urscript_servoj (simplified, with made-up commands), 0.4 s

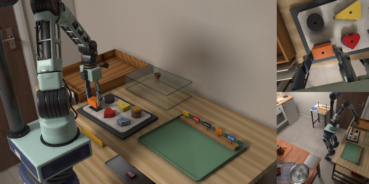R joints -58 28 -23 118 17 37 21, 356 268 74, 0 0 -100, 6 -100 0, 67. Torso joints 396. Base. Camera -410 -1037 947, 55 68 -49, 76 -65 -5
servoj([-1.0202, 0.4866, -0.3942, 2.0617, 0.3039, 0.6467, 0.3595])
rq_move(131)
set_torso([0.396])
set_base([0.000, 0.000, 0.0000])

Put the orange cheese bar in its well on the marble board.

servoj([-0.9934, 0.5339, -0.3653, 2.0666, 0.3320, 0.5942, 0.3335])
rq_move(136)
